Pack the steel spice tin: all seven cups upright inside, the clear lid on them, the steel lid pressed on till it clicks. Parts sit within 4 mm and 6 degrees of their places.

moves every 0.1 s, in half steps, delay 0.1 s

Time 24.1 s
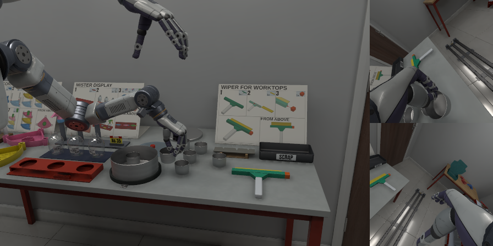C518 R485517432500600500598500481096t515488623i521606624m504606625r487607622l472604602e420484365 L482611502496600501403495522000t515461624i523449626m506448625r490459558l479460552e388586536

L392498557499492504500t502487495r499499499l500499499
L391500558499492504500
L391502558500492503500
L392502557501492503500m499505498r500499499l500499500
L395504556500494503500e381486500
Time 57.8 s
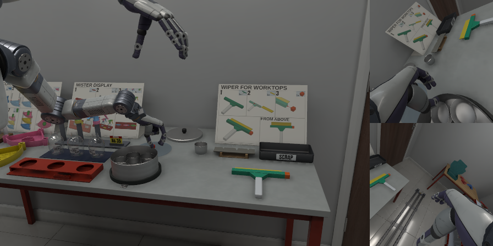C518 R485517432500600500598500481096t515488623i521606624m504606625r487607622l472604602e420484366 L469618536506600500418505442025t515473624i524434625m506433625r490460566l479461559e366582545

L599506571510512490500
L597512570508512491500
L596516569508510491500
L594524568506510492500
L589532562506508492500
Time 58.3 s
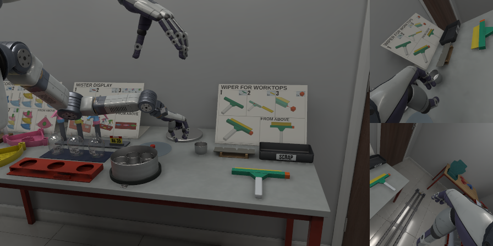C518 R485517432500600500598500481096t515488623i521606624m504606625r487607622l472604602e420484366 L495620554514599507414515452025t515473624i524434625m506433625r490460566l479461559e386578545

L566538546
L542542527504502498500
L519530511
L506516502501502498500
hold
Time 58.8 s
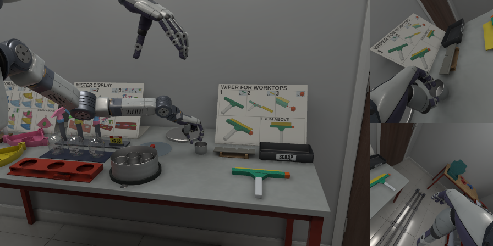C518 R485517432500600500598500481096t515488623i521606624m504606625r487607622l472604602e420484366 L508627563516598508413518455025t515473624i524434625m506433625r490460566l479461559e396578541

hold
hold
L500514500t500496500i500504500m500505500
L500528500
L498532499m500505500
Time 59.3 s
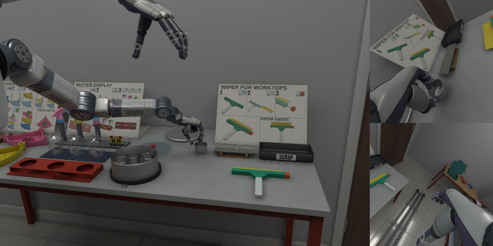C518 R485517432500600500598500481096t515488623i521606624m504606625r487607622l472604602e420484366 L508628563517598508413519455024t515473624i524434625m506434625r490460566l479461559e395578541

L500524500t500497500i500504500m500505500
Lt500497500i500504500m501505500
Lt500497500i500504500m501505500
Lt500497500i500504500m500505500
Lt500497500i500504500m500505500
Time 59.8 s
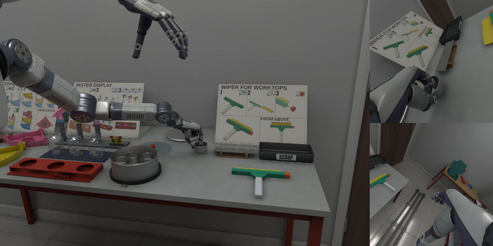C518 R485517432500600500598500481096t515488623i521606624m504606625r487607622l472604602e420484366 L507633563517598508413519455010t515467624i524441625m507443625r490460566l479461559e396579539

Lt500497500i500504500m500505500
Lt500496500i500504500m500505499
Li500505500
L498496499t500499500i500501500m500501500
L498474499t500494498i499502499m499503499r500500499l500500499
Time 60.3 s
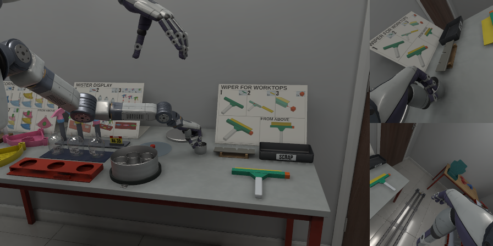C518 R485517432500600500598500481096t515488623i521606624m504606625r487607622l472604602e420484366 L507633563517598508413519455003t515464625i524446626m507448625r490460566l479461559e396579539

L493444495t501488496i498504498m499506497r500500497l501500497
L476418486500502500500t501486495i498506497m499507496
L452408471501504498500r500500497l501499497e441474549
L424420455501506498500t501487495i499507497m499508496r500500497l501500497
L408440443500508500500l500500498
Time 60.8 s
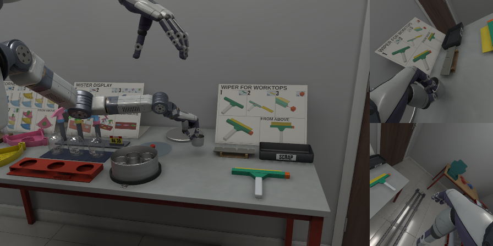C518 R485517432500600500598500481096t515488623i521606624m504606625r487607622l472604602e420484365 L502618559518598509412520457000t515463624i523446625m506448625r490460563l479461556e386575547

L398462436499508502500i499506498r500500497l500500498
L395476434500508500500
L393488433500508500500r500500497l500499498
L391496432498508499500
L392498435498508499500
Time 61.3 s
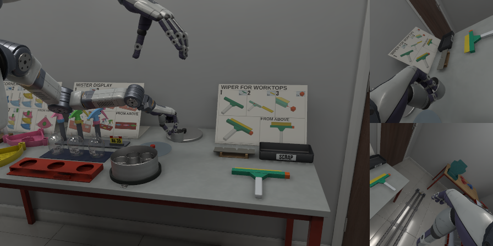C518 R485517432500600500598500481096t515488623i521606624m504606625r487607622l472604602e420484365 L477610544519598508410520463000t515463624i524447625m505449625r491460559l479460553e363574551

L390502433500508500500r499499498l500499499
L392504435500508500500
L392508435500508500500
L395514437500508500500r500498499l500499499e397494465
L403522443500506500500e404492460
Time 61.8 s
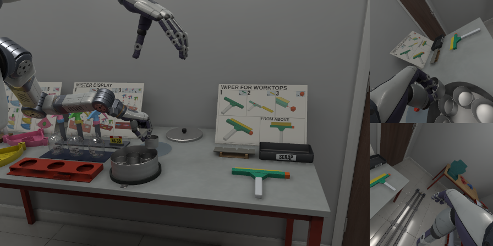C518 R485517432500600500598500481096t515488623i521606624m504606625r487607622l472604602e420484366 L451611528520598507408521469000t515463624i524447625m505449625r490459557l478459552e338576544

L430534456
L459542474500502500500
L485532490
L495516497499502502500
hold
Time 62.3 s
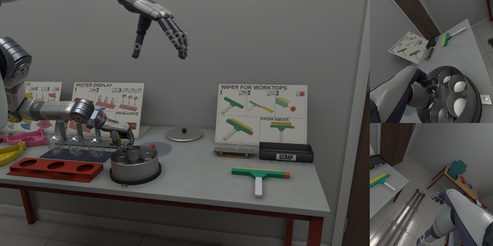C518 R485517432500600500598500481096t515488623i521606624m504606625r487607622l472604602e420484365 L439618521521598507407522471000t515463624i524447625m505449625r490457556l478458551e327576537

L500500500
hold
L500502500501504498500
L500508500500510497500
L500516503500512497500
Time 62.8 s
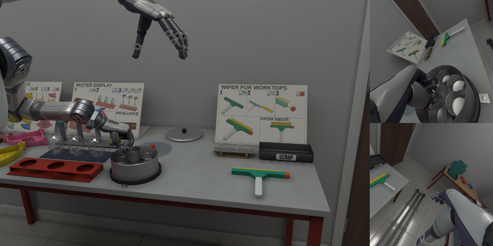C518 R485517432500600500598500481096t515488623i521606624m504606625r487607622l472604602e420484365 L439618521521598506406521472000t515463624i524447625m505449625r490457556l478458551e327576538

L500524503500508497500
L502530501499504502500
L503534500497502508500
L504532501496500512500
L503532502495500514500
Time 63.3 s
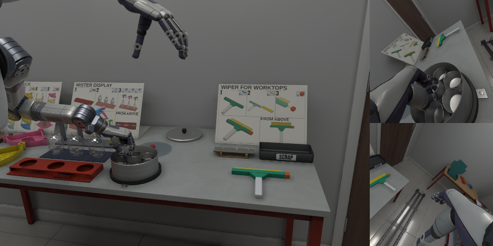C518 R485517432500600500598500481096t515488623i521606624m504606625r487607622l472604602e420484365 L439624521519598503405520478000t515463624i524447625m505449625r490457556l478458551e328575540

L504524501496500512500
L502512501498500506500
L500502500
hold
hold
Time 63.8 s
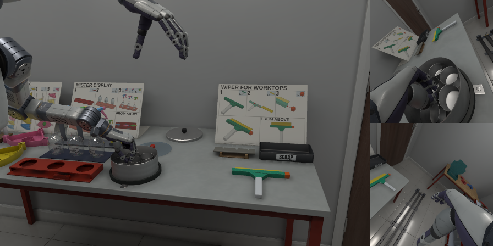C518 R485517432500600500598500481096t515488623i521606624m504606625r487607622l472604602e420484366 L440628521513599501404513477000t515463624i524447625m505449625r490457556l478458551e331575541

Lt500490497i499505498m500505497
Lt500497499i500502499m500502499
Lt500501500i500499500m500499500
L500498500t500503500i500496500m500497500
hold
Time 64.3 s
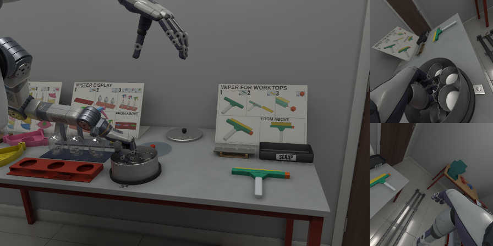C518 R485517432500600500598500481096t515488623i521606624m504606625r487607622l472604602e420484365 L440628521513599501404513477003t515465624i524446625m505447626r490457556l478458551e331575541

hold
Lt500501500
Lt500501500
L500496500
L500486500t500501500
L502470501499498502500i500499500m500499500
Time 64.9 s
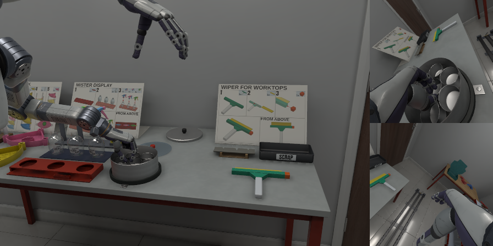C518 R485517432500600500598500481096t515488623i521606624m504606625r487607622l472604602e420484365 L440628521513599501404513477007t515466624i524443625m505445625r490457556l478458551e331574542

L502452504498492506500t500498500i500498500m500496500r500503503l500501501e520486524
L506438509498484513500t500498500m500496500r500502506l501502505
L510444521496480519500t500499501m501497500r500501505l500502504
L514460529496478519500m501498500r500500503l501502504
L509480526498486513500r500500502l501502503
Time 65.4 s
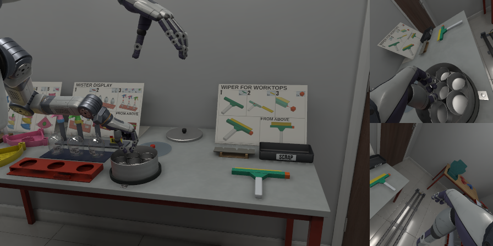C518 R485517432500600500598500481096t515488623i521606624m504606625r487607622l472604602e420484366 L440617523506600501405506469009t515465624i524441625m506442625r490460561l478460555e337572547

L504492512498492506500r500500502l501501503
L499498502r500500502
L498500499500500500500r500500502
Lr500500502l500499501
L505500511t500512500i500488501m500489500r500500502
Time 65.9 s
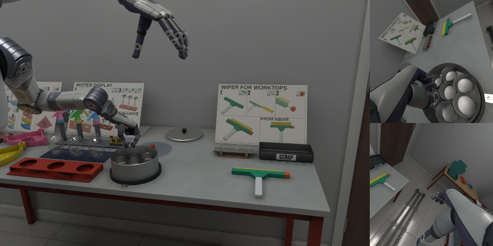C518 R485517432500600500598500481096t515488623i521606624m504606625r487607622l472604602e420484366 L441614526500600499407500462010t515466625i524441625m506440625r490460564l479462558e341572549

L510500531500498500500t500515500i500485501m500485500l500499501
L518500561500496500500i500487500l500500501
L524500585500492500500m500494500
L530500601500490500500e513478519
L532502608500490500500e518478520
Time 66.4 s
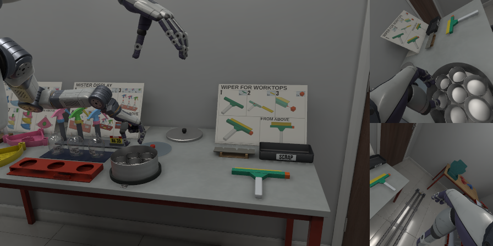C518 R485517432500600500598500481096t515488623i521606624m504606625r487607622l472604602e420484366 L444615536500600499408500460039t515480625i524426625m506426625r490460566l479461559e341570550

L533504610500488500500e521480519
L531510609501488498500e526488515
L531518607503488500500
L530530601503488500500
L526546592500488500500
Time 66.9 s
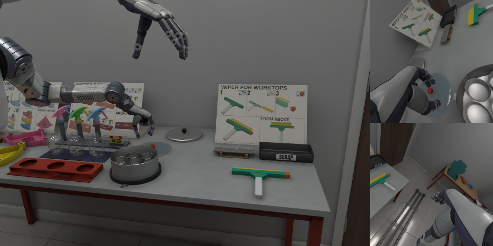C518 R485517432500600500598500481096t515488623i521606624m504606625r487607622l472604602e420484366 L452617564500600500413500451040t515481625i524426625m506426625r490460566l479461560e349566555

L522564574500490500500
L515570552
L508562527503496500500
L502544511
hold
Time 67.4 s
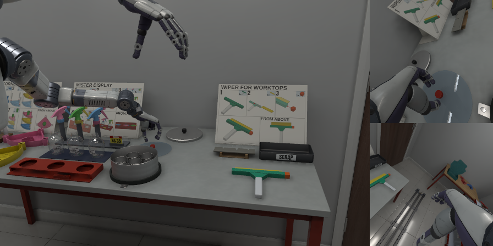C518 R485517432500600500598500481096t515488623i521606624m504606625r487607622l472604602e420484366 L457630578500600499416499446040t515481625i524426625m506426625r490460566l479461560e354569555

L500506500
hold
hold
L500518500t500493500i500505500m500505500
L500534500
L499538502t500494500i500505500m500505500
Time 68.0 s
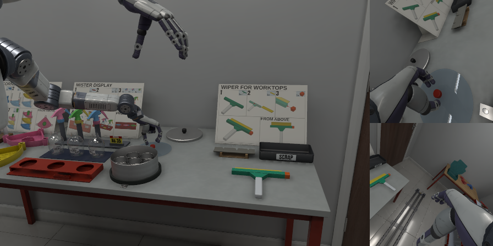C518 R485517432500600500598500481096t515488623i521606624m504606625r487607622l472604602e420484366 L457634578500600500416500445034t515478625i524428625m506428625r490460566l479461560e355571553

L500524500t500495500i500505500m500505500
L500512500t500495500i500505500m500505500
Lt500495500i500505500m500505500
Lt500495500i500505500m500505500
Lt500499500i500505500m500503500
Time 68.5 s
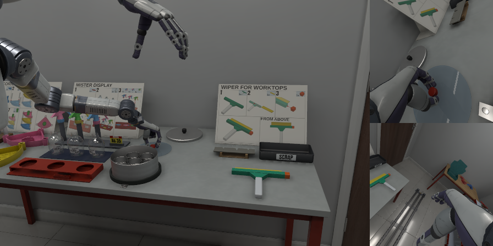C518 R485517432500600500598500481096t515488623i521606624m504606625r487607622l472604602e420484366 L457639578500600500416500445020t515470625i524435625m506435625r490460566l479461560e356573552

Li500505500m500500499
Lt500493498i499501499m500503498
Lt501485496i499503499m500506498r500500498l500499498
Lt501484495i499504498r500500497l501500497
Lm499507498l501499497
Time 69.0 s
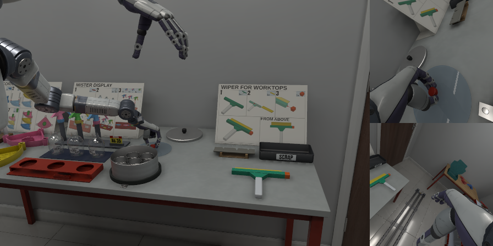C518 R485517432500600500598500481096t515488623i521606624m504606625r487607622l472604602e420484366 L457639578500600500416500445017t515468625i524437626m507436626r490460564l479461558e356573552

L500498500t501487496i499506498r500500497l501499497
L500480500r500500497
L500458500l500500498e494474515
L500430497500504500500t501487496m500508497r500500497l500500498e488462524
L499412492498508499500t501486496i499507498l500500498
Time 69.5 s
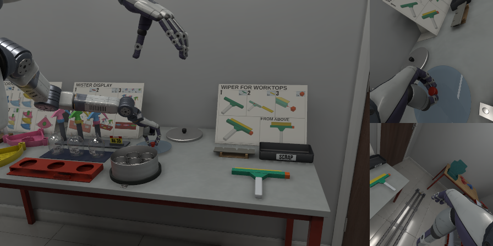C518 R485517432500600500598500481096t515488623i521606624m504606625r487607622l472604602e420484366 L456634578500600500416500446016t515468624i524437625m506437626r490460561l479460555e355571553

L496408475500512500500t501485495r500499497l500499498
L492416455500512500500t502483494i498508497m500509496l500499498
L486440432499514502500r500499498
L483462415499514502500m500510496l500499499
L480482406500516500500t501483495r499499499
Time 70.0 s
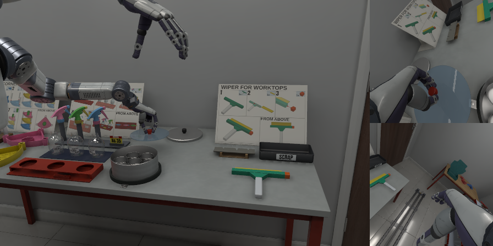C518 R485517432500600500598500481096t515488623i521606624m504606625r487607622l472604602e420484366 L454615566500600500411500455016t515468624i523437625m506437625r490459557l478459551e349564557

L480494403500516500500e479504492
L480500403498516499500e481504492
L481500401499516502500
L481502401499516502500
L481502401500516500500
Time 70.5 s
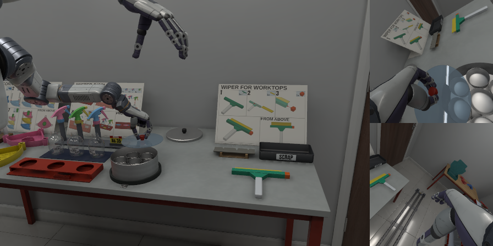C518 R485517432500600500598500481096t515488623i521606624m504606625r487607622l472604602e420484366 L450614545500600500406500466016t515468625i523438625m506437625r490458556l478458551e345565555

L482504407498512499500
L483504415498510499500
L486508432e505512493
L490510452500506500500e505508496
L495508472
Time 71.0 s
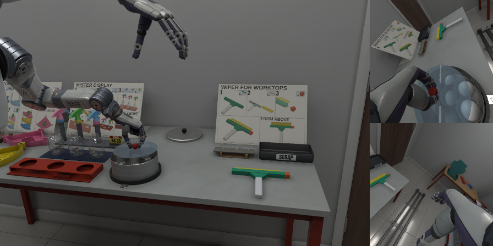C518 R485517432500600500598500481096t515488623i521606624m504606625r487607622l472604602e420484366 L445616524500600500403501474016t515468625i523438625m506437625r490458556l478458551e345569552

L498504489499502502500
hold
hold
hold
L498502499504500501500
L498506499507500500500
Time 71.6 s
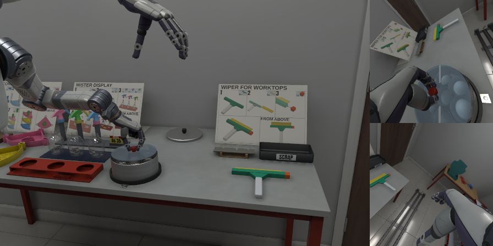C518 R485517432500600500598500481096t515488623i521606624m504606625r487607622l472604602e420484366 L445617523500600500403500475016t515468625i523438625m506437625r490458556l478458551e345570552

L498516496
L498524499503500500500
L498530499
L500532500
L500530500t500483494i499507498r500499499
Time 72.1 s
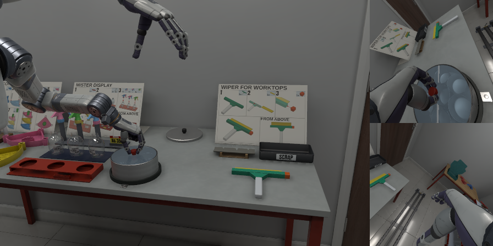C518 R485517432500600500598500481096t515488623i521606624m504606625r487607622l472604602e420484366 L445621523500600503403501475016t515468625i523438625m506437625r490458556l478458551e345572551

L500526500
L500516500
hold
L500500500
hold
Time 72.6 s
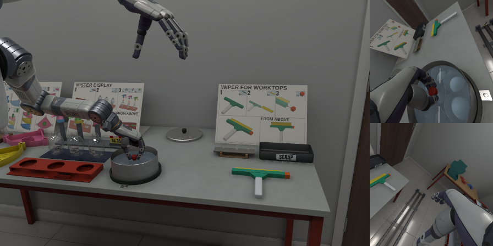C518 R485517432500600500598500481096t515488623i521606624m504606625r487607622l472604602e420484366 L445626523500600503403501475016t515468624i524437625m506437625r490457556l478458551e345574549

hold
Lt500492498i500504499m500505498
L500498500t501500500i500501500m500501500
L500496500t500502500i500498500m500498500
L500490500t500504500i500495500m500496500
L500468500t500510500i500489500m500489500r500501502l500501501
L500442500t500511500i500490500m500490500r500503503l501502505
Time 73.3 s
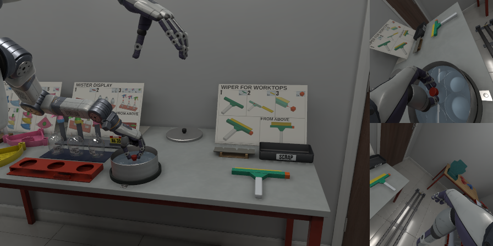C518 R485517432500600500598500481096t515488623i521606624m504606625r487607622l472604602e420484366 L445624523500600503403501475026t515473625i524432625m506432626r490458556l478458551e345573549

L500412500t500508500i500494500m500494500r500502506l500501503e513468526
L500396500t500503500r500501504l501502504e518464530
L500404500l501502503e519468525
L500428500r500500502e516480516
L500460500r500500502l500500502e510488510
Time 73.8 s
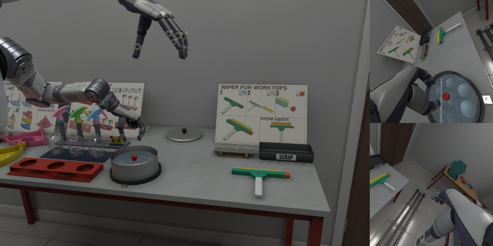C518 R485517432500600500598500481096t515488623i521606624m504606625r487607622l472604602e420484366 L445604523500600503403501475040t515481625i524426625m507426626r490460562l479461557e347567554

Lr500500502
L500498500r500500502l500500501
Lr500500502l500500502
Lr500500502
B504500503
B515499513
